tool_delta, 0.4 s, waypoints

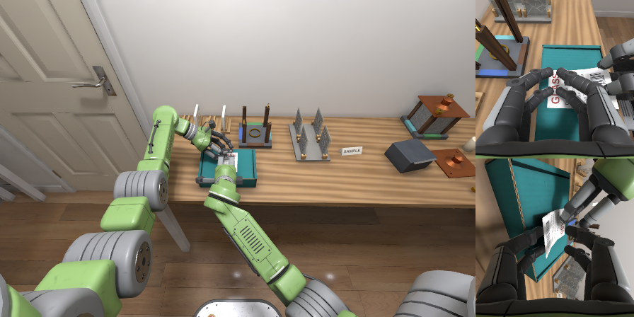R -38 634 460, 0 57 82, 0 -82 57, 32, tips 18 -24 147, 18 24 146, -18 24 146, -18 -25 146. L -41 643 550, 78 63 0, -1 1 -100, 4, tips 18 10 146, 18 -10 146, -18 -9 146, -18 10 146. Base. Head 0 52. Camera 1556, 0 78 62, 100 0 0

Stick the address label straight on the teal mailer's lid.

R500499500500500500500i500500500m500500500r500500500 L495501504499500499501t500500500i500500500m500487504r500502501 B500500500
